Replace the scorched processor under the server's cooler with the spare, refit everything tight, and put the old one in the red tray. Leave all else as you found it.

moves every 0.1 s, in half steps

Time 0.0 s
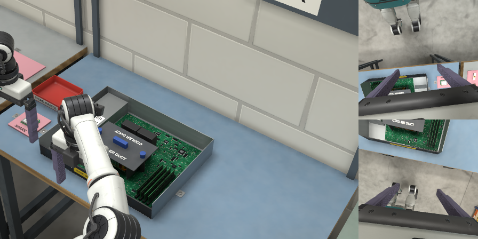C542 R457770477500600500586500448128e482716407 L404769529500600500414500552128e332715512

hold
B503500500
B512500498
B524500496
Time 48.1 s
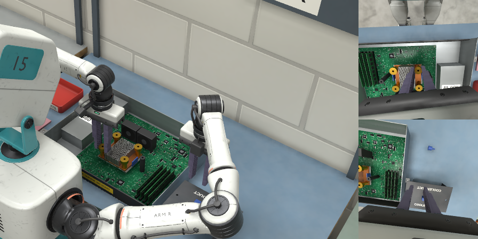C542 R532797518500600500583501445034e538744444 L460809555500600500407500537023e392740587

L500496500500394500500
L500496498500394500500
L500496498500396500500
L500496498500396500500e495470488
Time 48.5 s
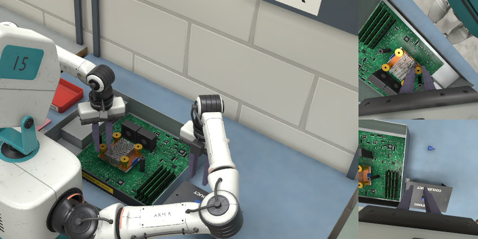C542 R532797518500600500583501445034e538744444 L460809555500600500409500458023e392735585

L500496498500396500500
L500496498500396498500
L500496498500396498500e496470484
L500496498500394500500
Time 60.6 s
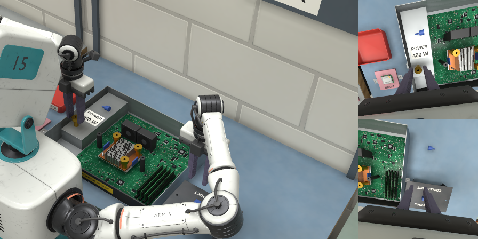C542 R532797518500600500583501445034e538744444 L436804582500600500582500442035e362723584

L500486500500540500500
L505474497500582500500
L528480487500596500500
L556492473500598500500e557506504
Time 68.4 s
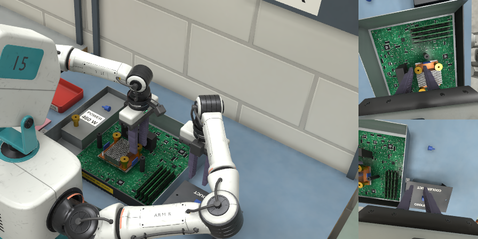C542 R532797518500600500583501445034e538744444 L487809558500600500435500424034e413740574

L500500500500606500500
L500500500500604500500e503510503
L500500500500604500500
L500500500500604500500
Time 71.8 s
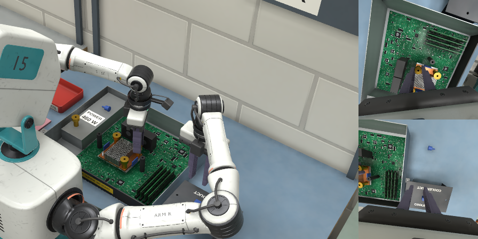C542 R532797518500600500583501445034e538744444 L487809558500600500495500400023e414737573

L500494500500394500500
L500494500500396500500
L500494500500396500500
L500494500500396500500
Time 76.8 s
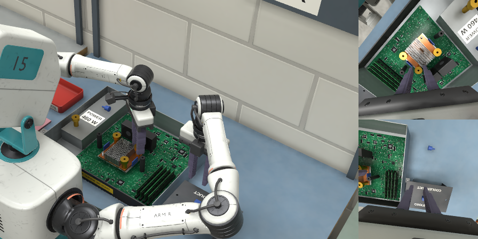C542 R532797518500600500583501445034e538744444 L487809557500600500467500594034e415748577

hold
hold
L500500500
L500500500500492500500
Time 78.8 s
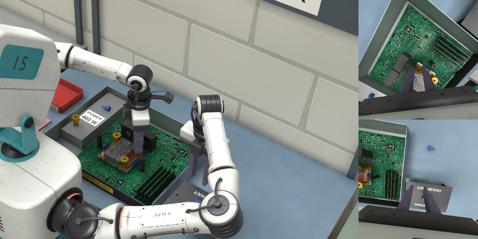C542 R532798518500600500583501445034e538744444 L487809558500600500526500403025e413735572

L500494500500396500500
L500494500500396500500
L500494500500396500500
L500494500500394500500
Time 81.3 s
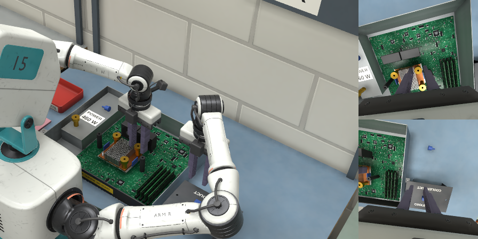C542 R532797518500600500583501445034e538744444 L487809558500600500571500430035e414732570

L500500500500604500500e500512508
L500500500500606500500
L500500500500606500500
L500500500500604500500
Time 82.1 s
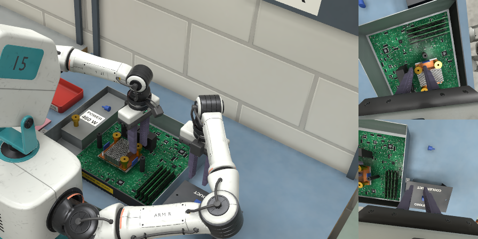C542 R532797518500600500583501445034e538744444 L487809558500600500427501432035e413740574

L500500500500604500500
L500500500500604502500e504510501
L500500500500604502500
L500500498500606500500
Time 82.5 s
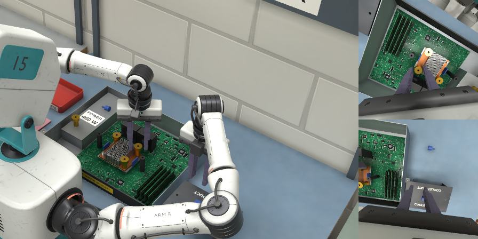C542 R532797518500600500583501445034e538744444 L487809558500600500400500505035e414743575

L500500500500606500500
L500500500500604500500
L500500500500604500500
L500502500500604500500
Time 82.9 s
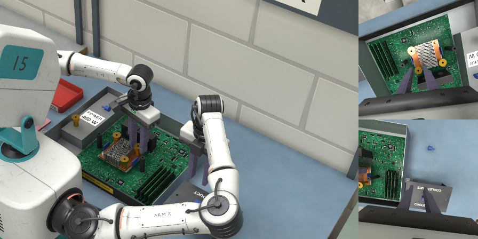C542 R532797518500600500583501445034e538744444 L487809558500600499435500576035e414747576

L500500500502596500500
L500500500500560500500
L500500500500522500500
hold
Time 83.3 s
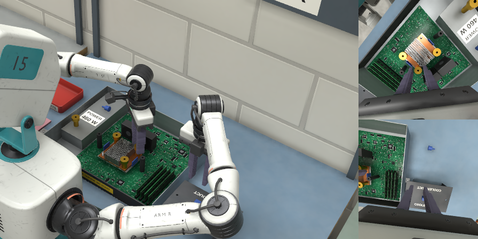C542 R532797518500600500583501445034e538744444 L487809558500600500467500594035e415748577

hold
L500500500500498500465
hold
hold
hold
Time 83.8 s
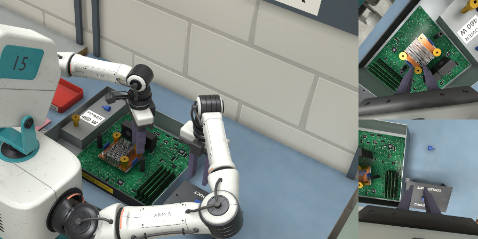C542 R532797518500600500583501445034e538744444 L487809558500600500466500594025e415748577

L500500500
hold
L500500500500492500500
L500500500500456500500e499488498
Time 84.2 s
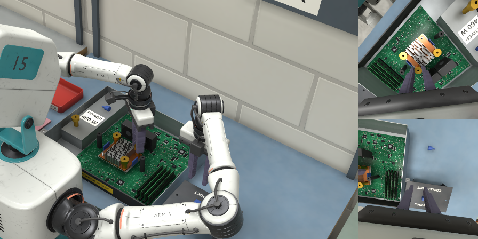C542 R532797518500600500583501445034e538744444 L487809558500600500464500593024e415748577

L500498500500416500500
L500498500500398500500
L500496500500396500500
L500496500500396500500
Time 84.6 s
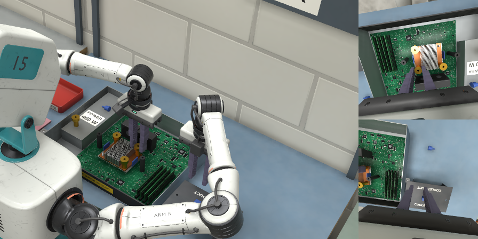C542 R532797518500600500583501445034e538744444 L487809558500600500412500547024e414745576

L500496500500396500500
L500496500500396500500
L500496500500394500500e498480493
L500496500500394500500
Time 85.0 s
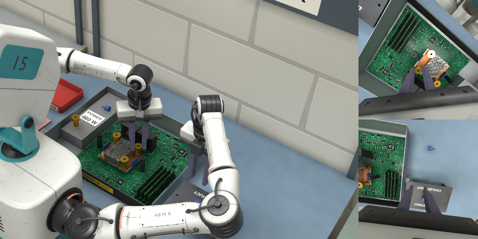C542 R532797518500600500583501445034e538744444 L487809558500600500405500469024e414742575

L500496500500396500500
L500496500500396500500
L500496500500396500500
L500496500500396500500
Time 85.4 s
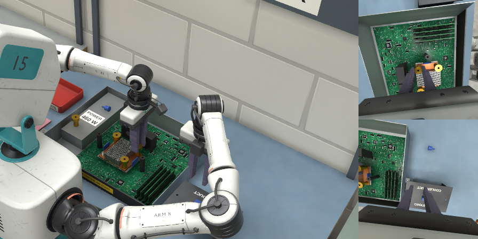C542 R532797518500600500583501445034e538744444 L487809558500600500456500410024e413739574

L500496500500394500500e499476487
L500496500500394500500
L500496500500396500500
L500496500500396500500
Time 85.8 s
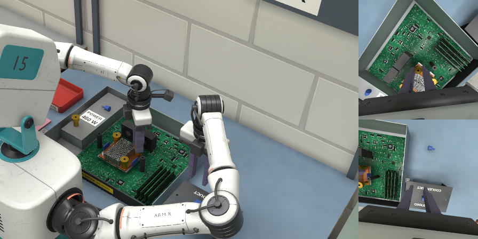C542 R532797518500600500583501445034e538744444 L487809558500600500535500406024e413735572

L500496500500396500500
L500496500500396500500
L500496500500394500500
L500496500500394500500e501474480
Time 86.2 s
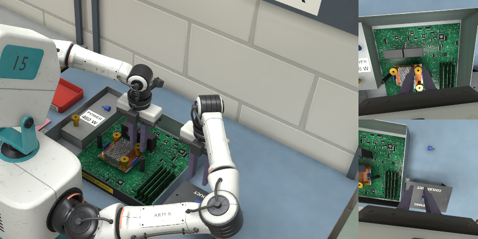C542 R532797518500600500583501445034e538744444 L487809558500600500592500461024e413731569

L500496500500396500500
L500496500502396500500
L500496500502396500500
L500496500500396500500
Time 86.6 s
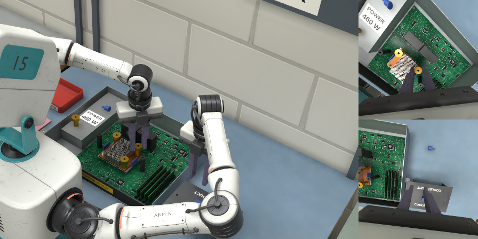C542 R532797518500600500583501445034e538744444 L487809558500600500592500539024e414726564

L500496500500402500500
L500496500500440500500
L500496500500480500500
hold
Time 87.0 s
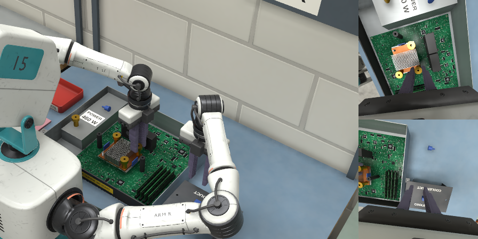C542 R532797518500600500583501445034e538744444 L487809558500600500565500576024e414723562

hold
L500498500500500500510
L500500500500508500500
L500500500500546500500
L500500500500584500500
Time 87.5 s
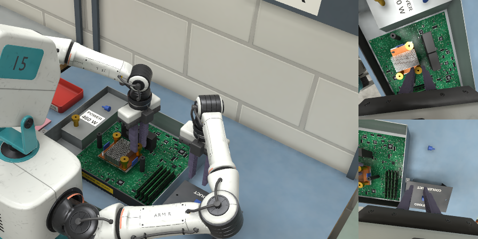C542 R532797518500600500583501445034e538744444 L487809558500600500575500566024e414724563

L500500500500602500500
L500500500500604500500
L500500498500604500500
L499502498500604500500e498516514
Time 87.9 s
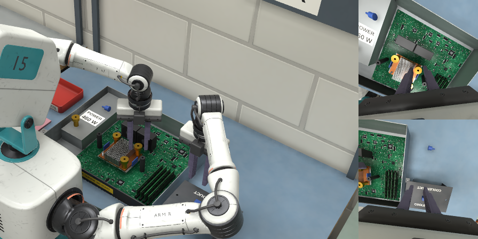C542 R532797518500600500583501445034e538744444 L487808558500600500600500493034e414729567

L498502500500606500500
L500500500500606500500
L500500500500604500500
L500500500500604500500
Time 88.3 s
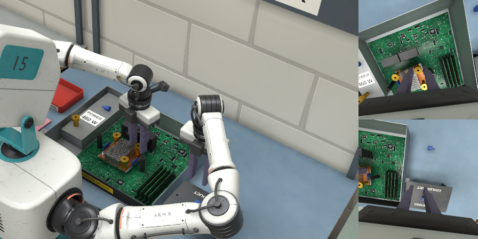C542 R532797518500600500583501445034e538744444 L487809558500600500564500423034e413733571

L500502500500604500500
L500500500500604500500
L500500498500604500500e500512506
L500500500500604500500
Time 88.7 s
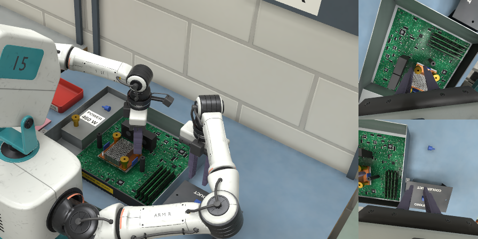C542 R532797518500600500583501445034e538744444 L487809557500600500489500401034e413737573

L500500500500604500500
L500500500500604500500
L500500500500604500500
L500500500500604500500
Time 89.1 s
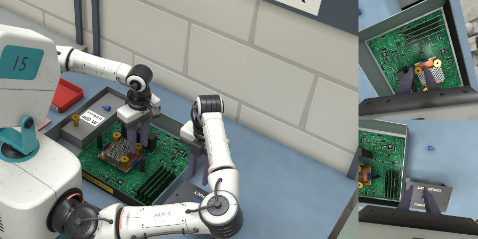C542 R532797518500600500583501445034e538744444 L487809557501600500421500439034e414741575

L500500500502604500500
L500500500502606500500
L500500500500606502500e504508501
L500500500500604502500
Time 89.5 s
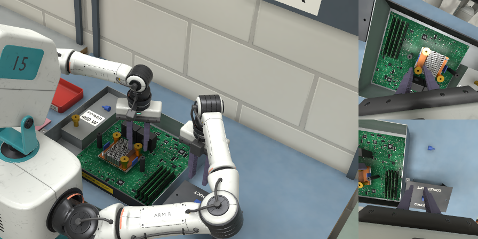C542 R532797518500600500583501445034e538744444 L487809558500600500401500516034e414744576

L500500500500604500500
L500502500500604500500
L500500500500604500500
L500500500500598500500
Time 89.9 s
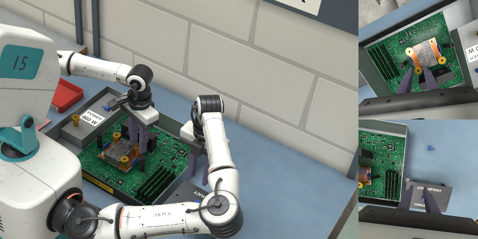C542 R532797518500600500583501445034e538744444 L487809558500600500442500582034e414747577

L500500500500560500500
L500500500500520500500
hold
hold
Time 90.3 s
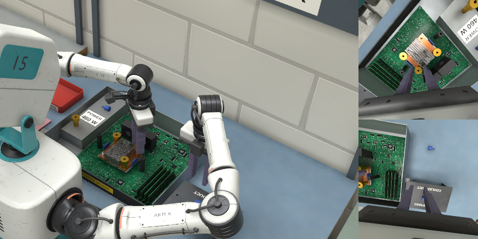C542 R532797518500600500583501445034e538744444 L487809557500600499467501594034e414748577

L500500500502498500466
hold
L500500500500500500500
hold
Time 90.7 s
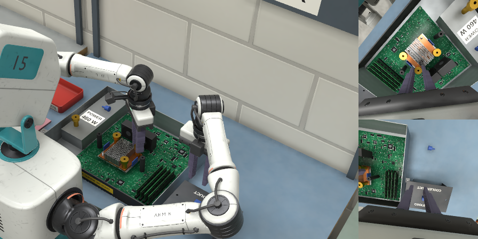C542 R532797518500600500583501445034e538744444 L487809558500600500466500594025e415748577

hold
hold
L500500500500494500500
L500500500500456500500
L500498500500416500500
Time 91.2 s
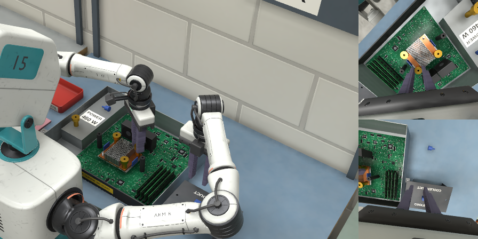C542 R532797518500600500583501445034e538744444 L487809558500600500453500588025e415747577

L500498500500398500500e497484495
L500496500500396500500
L500496500500396498500
L500496500500394498500
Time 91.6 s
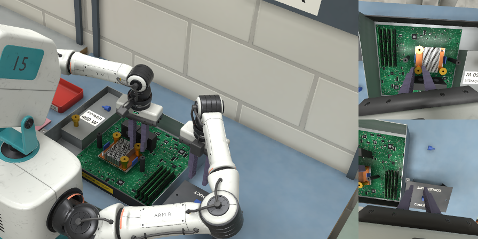C542 R532797518500600500583501445034e538744444 L487809558500600500404500529025e414744576

L500496500500394500500
L500496500500396500500
L500496500500396498500e500480494
L500496500500396498500
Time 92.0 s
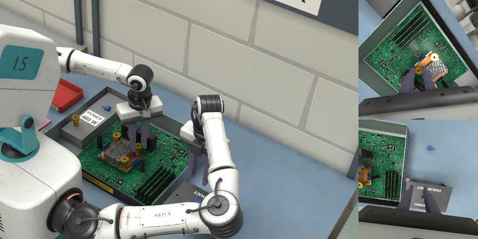C542 R532797518500600500583501445034e538744444 L487809558500600500413500450024e414741575

L500496500500396500500
L500496500500394500500
L500496500500394498500
L500496500500396498500e499476489
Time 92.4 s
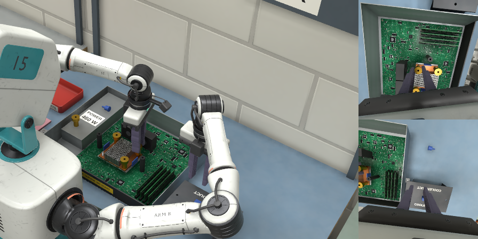C542 R532797518500600500583501445034e538744444 L487809558500600500476500403024e414738573

L500496500500396500500
L500496500500396500500
L500496500502396500500
L500496498502396500500
